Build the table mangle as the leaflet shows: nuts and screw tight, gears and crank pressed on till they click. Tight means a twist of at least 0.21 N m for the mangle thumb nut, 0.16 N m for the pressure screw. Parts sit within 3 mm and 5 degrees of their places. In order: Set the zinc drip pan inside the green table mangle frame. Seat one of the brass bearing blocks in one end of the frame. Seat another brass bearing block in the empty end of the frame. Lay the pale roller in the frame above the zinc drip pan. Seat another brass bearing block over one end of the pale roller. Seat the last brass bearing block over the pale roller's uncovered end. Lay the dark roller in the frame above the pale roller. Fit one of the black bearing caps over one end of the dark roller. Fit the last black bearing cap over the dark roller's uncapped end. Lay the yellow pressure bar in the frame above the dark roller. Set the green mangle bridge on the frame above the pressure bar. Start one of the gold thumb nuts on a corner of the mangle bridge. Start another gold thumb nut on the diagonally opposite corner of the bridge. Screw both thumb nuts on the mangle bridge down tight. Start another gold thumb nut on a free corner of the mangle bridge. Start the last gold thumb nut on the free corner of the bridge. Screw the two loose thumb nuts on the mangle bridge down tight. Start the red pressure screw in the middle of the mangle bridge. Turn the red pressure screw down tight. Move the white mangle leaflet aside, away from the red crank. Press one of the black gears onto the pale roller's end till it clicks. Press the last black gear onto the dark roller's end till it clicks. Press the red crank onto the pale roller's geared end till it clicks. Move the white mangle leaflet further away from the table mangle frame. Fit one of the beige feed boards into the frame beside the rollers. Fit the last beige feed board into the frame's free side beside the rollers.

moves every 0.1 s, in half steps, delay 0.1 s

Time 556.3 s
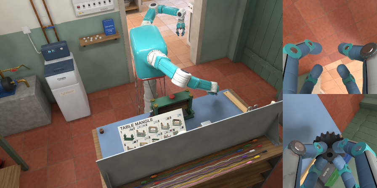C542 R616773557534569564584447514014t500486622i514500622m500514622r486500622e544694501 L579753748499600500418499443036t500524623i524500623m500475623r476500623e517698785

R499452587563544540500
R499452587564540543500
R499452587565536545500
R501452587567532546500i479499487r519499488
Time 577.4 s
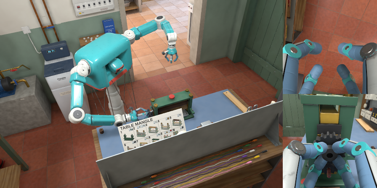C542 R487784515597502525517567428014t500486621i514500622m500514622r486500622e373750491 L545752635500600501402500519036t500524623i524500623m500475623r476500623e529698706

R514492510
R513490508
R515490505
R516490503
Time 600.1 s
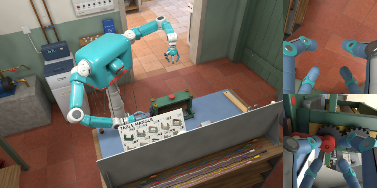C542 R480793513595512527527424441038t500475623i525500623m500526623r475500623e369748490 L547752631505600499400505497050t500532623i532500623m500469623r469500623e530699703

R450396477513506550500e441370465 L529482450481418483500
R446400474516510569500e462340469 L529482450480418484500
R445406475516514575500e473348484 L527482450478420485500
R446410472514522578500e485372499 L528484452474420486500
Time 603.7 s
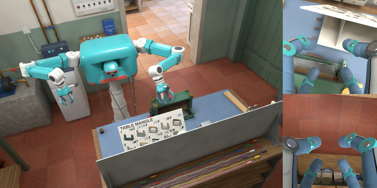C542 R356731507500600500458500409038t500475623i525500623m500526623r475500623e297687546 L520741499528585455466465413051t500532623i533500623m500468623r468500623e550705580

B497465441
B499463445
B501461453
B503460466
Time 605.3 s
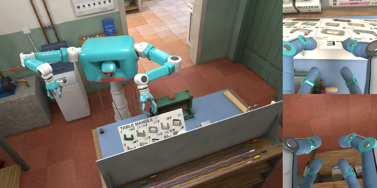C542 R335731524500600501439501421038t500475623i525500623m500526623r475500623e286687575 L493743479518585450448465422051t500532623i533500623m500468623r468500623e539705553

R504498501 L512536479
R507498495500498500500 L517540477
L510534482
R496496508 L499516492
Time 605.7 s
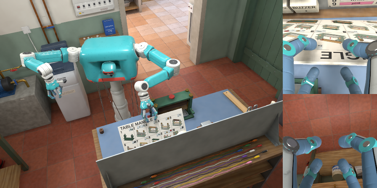C542 R336731523500600501439501421038t500475623i525500623m500526623r475500623e286687574 L495752474519585450448465422052t500532623i533500623m500468623r468500623e537710551

R494496506500502500500
L497498499
Lt500497500i497500500m500504500r504500500
Lt500489500i489500500m500511500r511500500
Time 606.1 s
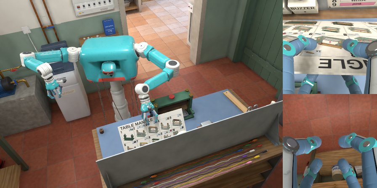C542 R335730524500600501439500421038t500475623i525500623m500526623r475500623e286687574 L494754473519585450448465422052t500532623i533500623m500468623r468500623e536711550

R499498504 Lt500489500i489500500m500511500r511500500
Lt500489500i489500500m500512500r511500500
Lt500489500i488500500m500512500r512500500
Lt500489500i488500500m500512500r512500500
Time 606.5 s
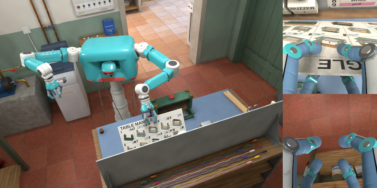C542 R335730524500600501439500421038t500475623i525500623m500526623r475500623e286687574 L494754472519585450448465422031t500521623i523500623m500478623r478500623e536711550

Lt500497499i495500498m500505498r505500498
Lt500489494i483500491m500517491r517500491
Lt500483489i476500483m500524483r524500483
Lt500489494i485500491m500515491r515500491
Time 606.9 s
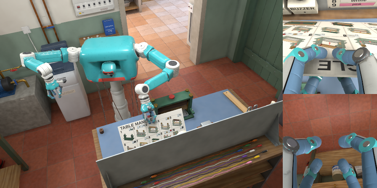C542 R335730524500600501439500421038t500475623i525500623m500526623r475500623e286687574 L494754472519585450448465422011t500513622i513500621m500489621r489500621e536711550

Lt500492495i487500492m500513492r513500492
Lt500490493i483500489m500516489r516500489
Lt500488493i482500488m500518488r518500488
hold
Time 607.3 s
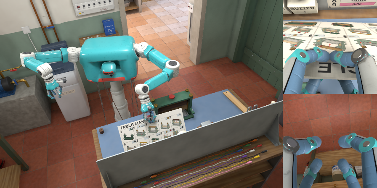C542 R335730524500600501439500421038t500475623i525500623m500526623r475500623e286687574 L494754472519585450448465422003t500509620i509500620m500492619r492500619e536711550

hold
Lm500518487r518500487
L501492502
L505472502499502503500
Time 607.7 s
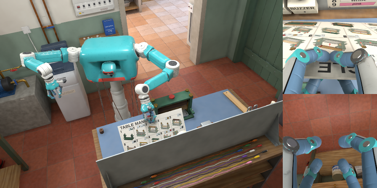C542 R335730524500600501439500421038t500475623i525500623m500526623r475500623e286687574 L494754472518585450448465422003t500509620i509500620m500493619r492500619e536711550

L505446502
L484434503498502505500t500486490i479500485m500521484r521500484
L456436503498504505500t500484488i476500481m500524480r524500481
L429458502499506503500t500482486i473500478m500527477r527500477
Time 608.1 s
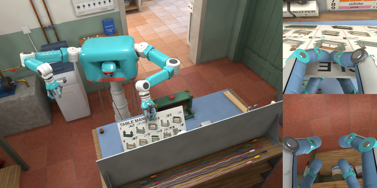C542 R335730524500600501439500421038t500475623i525500623m500526623r475500623e286687574 L494746472516585450448464422003t500509620i509500620m500493619r492500620e537708550

L411480499498508501500
L405490501500510500500
L408488509500516500500
L422486525502528499500
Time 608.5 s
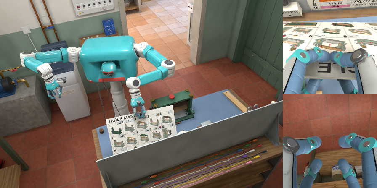C542 R335730523500600501439500421038t500475623i525500623m500526623r475500623e286687574 L476741472512585449444463426002t500508620i509500620m500493619r492500619e527706544

L442484541504540501500
L472482552503548501500
L496482556501550502500
L510484554500550500500
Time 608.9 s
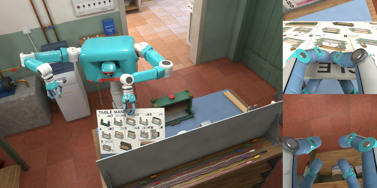C542 R335730523500600501439501421038t500475623i525500623m500526623r475500623e286687574 L463739479498586450426465443002t500508620i509500620m500493619r492500619e526705543

L513486549498550501500
L511490538498550501500
L509494526498550501500
L503498509498550501500
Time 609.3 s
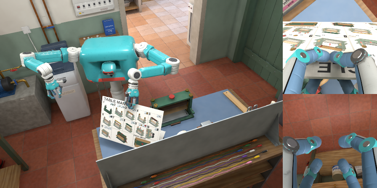C542 R335730524500600501439501421038t500475623i525500623m500526623r475500623e286687574 L465737489479586454410464474002t500508620i509500620m500493619r492500619e537705551

L500504494498550501500
L494510477498550501500
L487512464498550501500
L478512457499550503500t500483488i473499479m500527476r526499478
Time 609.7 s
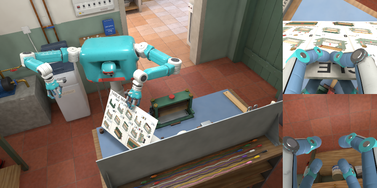C542 R335730524500600501439500421038t500475623i525500623m500526623r475500623e286687574 L465738489465586463407464504002t500508620i509500620m500493619r492500619e539708552

L470512457497548503500i473499479r526499478
L466514463496540501500i473499478r526499477
L467516471498530501500i473499478r526499477
L477522483498520501500i473499478r526499477
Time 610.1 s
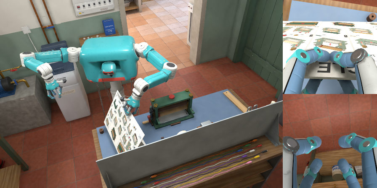C542 R335730523500600501439500421038t500475623i525500623m500526623r475500623e286687574 L458742479452585478416463539002t500508620i509500620m500493619r492500619e529712546

L489528493498510501500t500482486i473500477m500526477
L497532499498504501500
L501530502
L499516503
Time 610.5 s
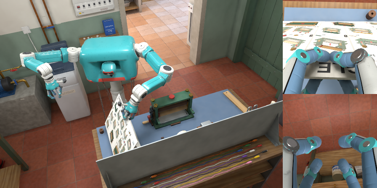C542 R335730524500600501439500421038t500475623i525500623m500526623r475500623e286687574 L455749476450585483420463548002t500508620i509500620m500493619r492500619e525716543

L499502503
hold
hold
L501494504501500502500
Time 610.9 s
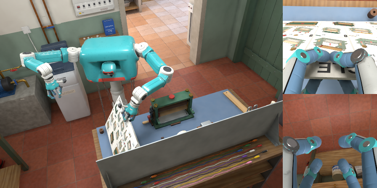C542 R335730524500600501439500421038t500475623i525500623m500526623r475500623e286687574 L455752476450585483420463548002t500508620i509500620m500493619r492500619e525717543

L501496504
L501500502
L501502502
L499504503
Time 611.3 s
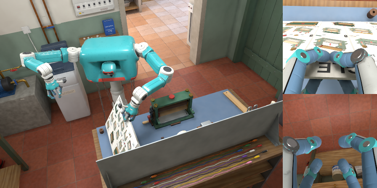C542 R335730524500600501439500421038t500475623i525500623m500526623r475500623e286687574 L455752476450585483421462548002t500508620i509500620m500493619r492500619e525717543

L499504503
L499504504
L501504504
L501506502
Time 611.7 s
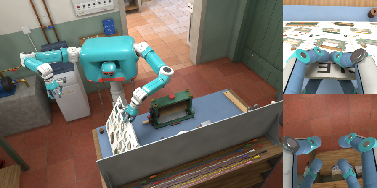C542 R335730524500600501439501421038t500475623i525500623m500526623r475500623e286687574 L455754476450585483421462548002t500508620i509500620m500493619r492500619e525718543

L501506502
L501506502
L501506502
L501506502
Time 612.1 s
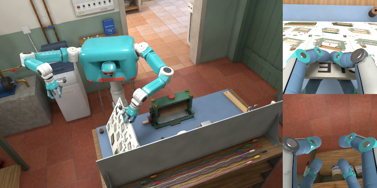C542 R335730524500600501439500421038t500475623i525500623m500526623r475500623e286687574 L455756476450585483421463548002t500508620i509500620m500493619r492500619e525719544

L501496502
hold
hold
hold
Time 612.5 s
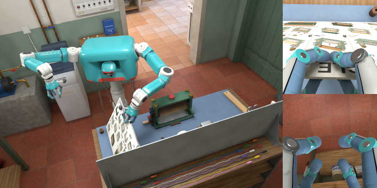C542 R335730524500600501439500421038t500475623i525500623m500526623r475500623e286687574 L455756476450585483421463548002t500508620i509500620m500493619r492500619e525719544

hold
hold
L501496502500500500500t500483487i474500478m500526478r526500478
Lt500491493i483500487m500516487r516500487
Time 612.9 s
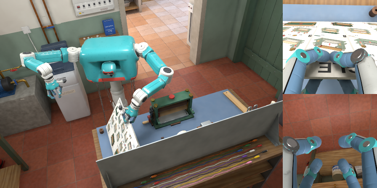C542 R335730524500600501439500421038t500475623i525500623m500526623r475500623e286687574 L455756476450585483421463548002t500508620i509500620m500493619r492500619e525720544

Lt500509500i504500499m500495499r495500499
Lt500522503i521500503m500478503r478500503
L499496503t500524504i524500504m500474504r474500504
Li522500504m500476504r476500504
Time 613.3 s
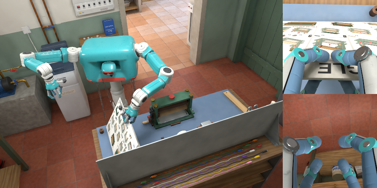C542 R335730524500600501439500421038t500475623i525500623m500526623r475500623e286687574 L455756476450585483420463548014t500516620i513500619m500488619r488500619e525719544

Lt500507501i510500502m500489502r489500502
Lt500501500m500497501r497500501
hold
Li499500500
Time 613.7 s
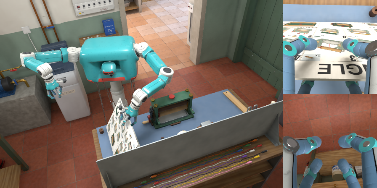C542 R335730524500600501439500421038t500475623i525500623m500526623r475500623e286687574 L455756476450585483421463548052t500533623i532500623m500467623r467500623e525719544

hold
hold
R490502518500514500500t500491500i509500500m500508500r491500500 L513476506
R476506536500532500500t500483500i517500500m500516500r483500500 L525452512
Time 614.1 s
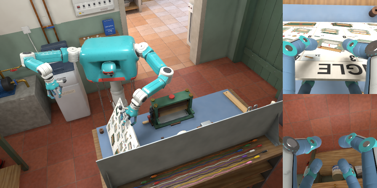C542 R335730524500600501439500421038t500475623i525500623m500526623r475500623e286687574 L455756476450585483421463548051t500532623i532500624m500468623r468500623e525719544

R462510556500548500500t500476500i524500500m500524500r476500500 L535424515
R454514569500560500500t500473500i528500500m500527500r473500500 L541412520501500497500
R450516570500564500500t500473500i529500500m500529500r471500500 L554430538503500490500
R454514567500560500500t500479500i525500499m500525499r475500499 L567460559506500481500
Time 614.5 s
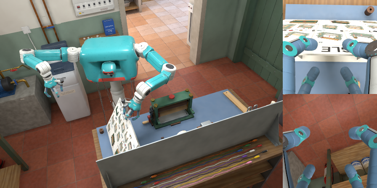C542 R328733534500600500416500445082t500451624i547500624m500547624r453500624e280686586 L462742479450585483420463548051t500532623i532500623m500468623r468500623e530713546

R464510555502548499500r484500499 L579484570509500476500
R475506538502536499500t500493499 L583498575510500473500
R486502520500518500500 L584506577512500473500
Rt500498500 L583508575512500473500
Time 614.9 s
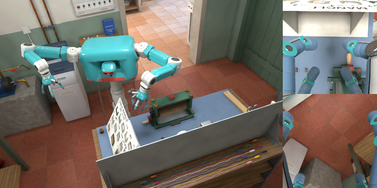C542 R320736546500600501402500479126t500430623i571500623m500571623r429500623e277684602 L478738493465593487415474546051t500532623i532500623m500468623r468500623e541706554

R501498502500500500500 L583506575510500473500
L581506575510500473500
L579504574510500473500
L575504569509500476500
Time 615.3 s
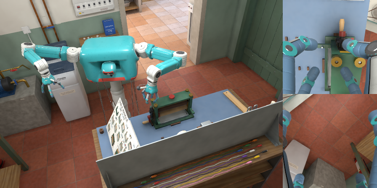C542 R320736547500600500402500482126t500428623i571500623m500572623r428500623e276684603 L497740509484599494411488545051t500532623i532500623m500468623r468500623e552702566

L559502554508500480500
L541502539505500485500
L520500521
hold
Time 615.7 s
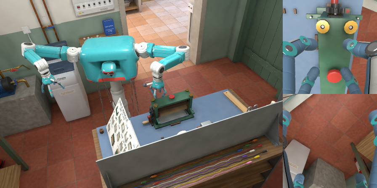C542 R320736547500600500402500481126t500428623i571500623m500572623r428500623e276684603 L510741521499600499410499544051t500532623i532500623m500468623r468500623e558698576

L500498500
L500498500
hold
B500500503
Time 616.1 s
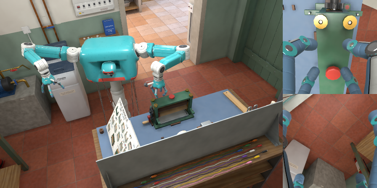C542 R320736546500600500402500481126t500428623i571500623m500572623r428500623e276684603 L511741522500600500410500544051t500532623i532500623m500468623r468500623e558698577

B500500508
B500500515
B499500523
R501496502 B499501529
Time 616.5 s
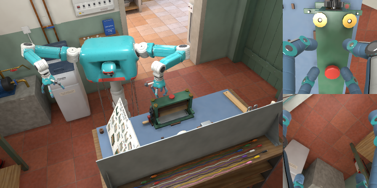C542 R321736545500600500402500480126t500428623i571500623m500572623r428500623e277684601 L512741523500600500410500543051t500532623i532500623m500468623r468500623e558698579

L502496506 B499502533
B499503537
L501500497502500499500 B499503542
L500498500 B499504548
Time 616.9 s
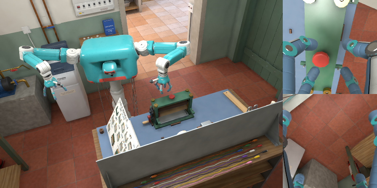C542 R327736537500600500404500471126t500428623i571500623m500572623r428500623e278684588 L520741533500600500406500534051t500532623i532500623m500468623r468500623e561698592

B499505552
L501498502 B498507557
R502498499 B498508562
B498510567
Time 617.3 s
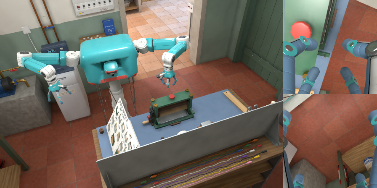C542 R339736524500600500409500458126t500428623i571500623m500572623r428500623e284684568 L531741549500600501402500520051t500532623i532500623m500468623r468500623e563698613

R502498499 B498512570
B497513572
B497515576
B497517579
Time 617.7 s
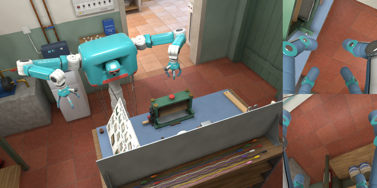C542 R359736510500600500420500440126t500428623i571500623m500572623r428500623e296684542 L542741572500600501400500501051t500532623i532500623m500468623r468500623e560698642

L501498502 B498519583
B499521586
B499523588
R500498500 B500525587
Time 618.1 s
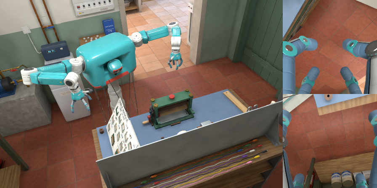C542 R385736500500600500436500423126t500428623i571500623m500572623r428500623e316684516 L548741602500600501403500477051t500532623i532500623m500468623r468500623e550698674

L498496501 B502528590
B503529590
B502531582
B502533575
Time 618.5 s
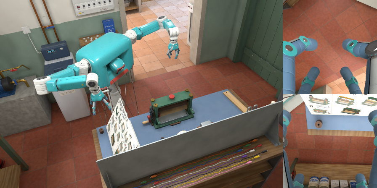C542 R418736495500600500459500409126t500428623i571500623m500572623r428500623e347684491 L548741638500600500412500452051t500532623i532500623m500468623r468500623e530698707

B502535576
R501498502 B502538574
B501539572
B500541572
